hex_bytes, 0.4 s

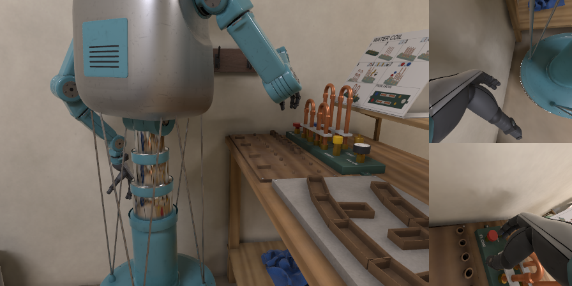R 308 163 1256, 0 100 1, 74 -1 67, 54, tips 16 12 124, 21 81 125, 4 82 125. L -395 523 1167, -27 85 -44, -44 -52 -73, 96, tips 15 12 123, 21 -106 124, 4 -106 125. Base. Camera 1078, 0 25 97, 100 0 0

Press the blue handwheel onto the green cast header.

8447177978008008006F0800800800800800800800800800800800800800800800000800800800800800800800800800800800800
